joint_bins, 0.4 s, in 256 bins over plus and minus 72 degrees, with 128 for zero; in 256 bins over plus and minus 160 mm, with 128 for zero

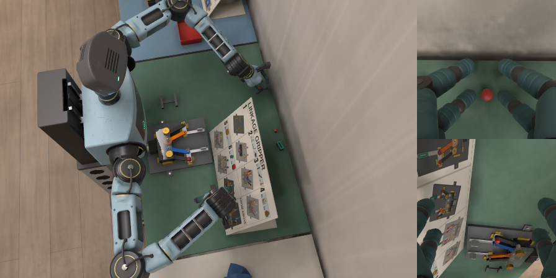R joints 72 100 -67 130 -70 86 21, 322 -323 146, -4 26 -96, -99 -17 0, 103, tips 19 -60 131, 19 59 131, -19 60 131, -19 -60 131. L joints 94 34 -113 92 -124 54 -15, 621 149 42, 57 0 -82, 0 -100 0, 23, tips 19 19 131, 19 -20 131, -19 -19 131, -19 20 131. Torso joints 660. Base. Camera 275 -578 1371, 5 36 -93, 98 -18 -2

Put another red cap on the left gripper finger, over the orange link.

128 128 128 128 128 128 128 236 128 128 128 128 128 128 128 128 128 128 128 128 126 127 128 126 126 127 129 52 128 128 128 128 128 128 128 128 128 128 128 128 128 128 128 128
